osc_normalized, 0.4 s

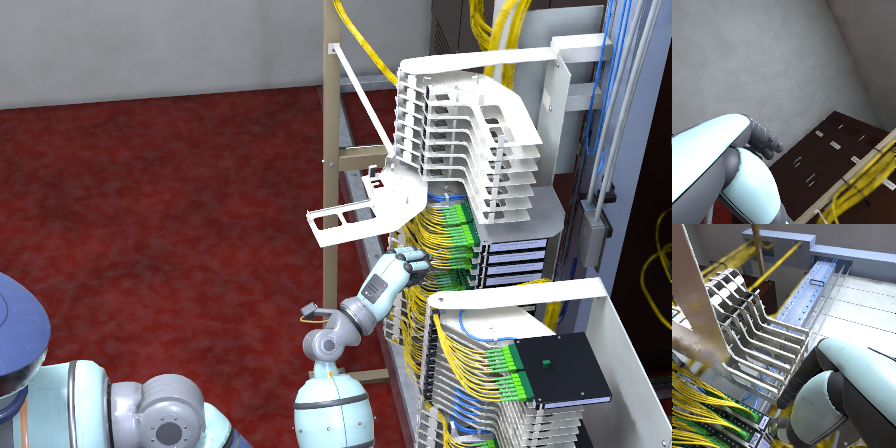R 308 -651 1068, 46 -82 -34, 17 -29 94, 4, tips 15 33 124, 16 61 125, 6 44 75, -10 40 66. L 513 113 1167, 21 -98 5, -96 -22 -20, 96, tips 15 12 123, 21 -106 124, 4 -106 125, -13 -107 122. Camera -992 -296 2306, 75 -12 -65, -15 -99 1

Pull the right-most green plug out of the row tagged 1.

[0.113, -0.169, -0.029, -0.182, -0.111, 0.017, 0.91, 0.000, 0.000, 0.000, 0.000, 0.000, 0.000, 0.000, 0.000, 0.000, 0.000, 0.000, 0.000, 0.000, 0.000, 0.000, 0.000, 0.000, 0.000, -1.00, 0.000, 0.000, 0.000, 0.000, 0.000, 0.000, 0.000, 0.000, 0.000, 0.000, 0.000, 0.000]
